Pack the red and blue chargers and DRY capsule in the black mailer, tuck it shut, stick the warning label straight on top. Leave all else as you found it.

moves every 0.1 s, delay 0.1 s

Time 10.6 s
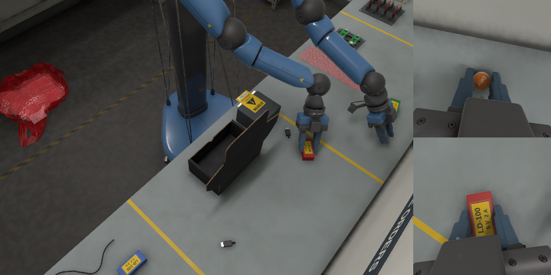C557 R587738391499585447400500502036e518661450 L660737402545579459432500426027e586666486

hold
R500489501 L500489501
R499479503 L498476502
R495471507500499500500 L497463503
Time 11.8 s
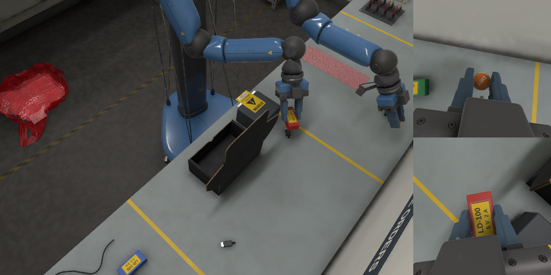C557 R565713411512587452403500477036e482684466 L659715404545579459432500426027e583670491

R444492499500483500500
R446496483499484499500
R450499471499485499500
R454501464498486500500
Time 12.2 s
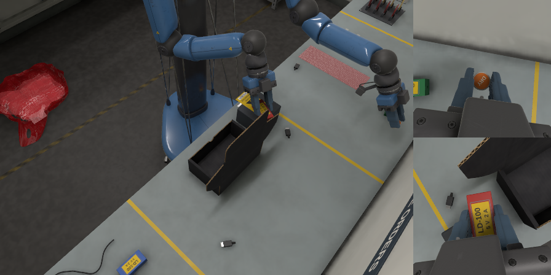C557 R544710411523587456410501456036e464687472 L659715404545579459432500426027e583670491

R457502460498488500500
R459502458498489500500 L500500500
R460502456498489500500
R463502457498489500500
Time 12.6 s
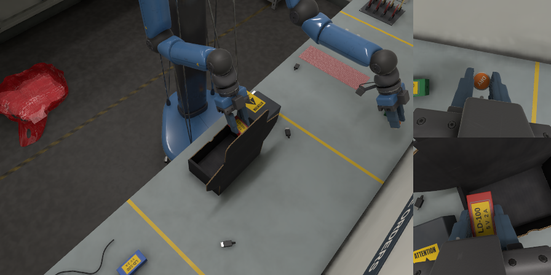C557 R525711393533586460421501439036e458687475 L659715404545579459432500426027e583670491

R467501461499490500500
R475501471499493500500
R483501480499495500500
R492500490
